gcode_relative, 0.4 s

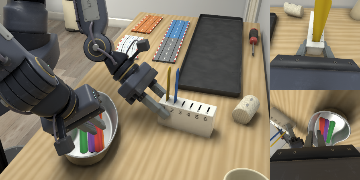R 457 -200 65, 22 57 -79, -79 -38 -49, 12. L 585 -57 41, 82 -12 -56, -14 -99 0, 44. Camera 687 -674 494, -24 80 -54, 96 29 0

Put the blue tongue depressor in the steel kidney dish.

T1 G91 G1 X14.6 Y5.3 Z19.1 A-2.4 B-11.6 C11.2 S12.3
T2 G91 G1 X0.0 Y0.0 Z0.0 A0.0 B0.0 C0.0 S33.6
